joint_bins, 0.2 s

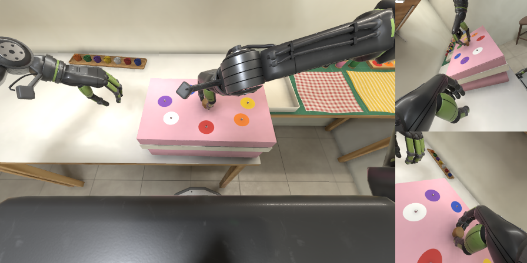R joints 107 30 -108 129 56 -70 90, 401 -28 178, 1 0 -100, 95 33 1, 19, tips 15 29 124, 23 63 125, 6 63 125, -10 42 56, -22 42 51. L joints 72 77 -77 103 122 -59 -55, 423 285 155, 0 -14 -99, -34 93 -13, 25, tips 15 -27 125, 21 -66 125, 4 -67 125, -13 -67 122, -27 -69 109. Torso joints 399. Base. Head 0 62. Camera 87 2 569, 47 0 -88, 0 -100 0

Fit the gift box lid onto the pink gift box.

126 128 127 128 124 128 129 10 128 128 128 128 128 128 128 128 128 128 128 128 128 128 128 128 128 128 128 128 128 128 66 128 128 128 128 128 128 128 128 128 128 128 128 128 128 128 128 128 128 128 128 128
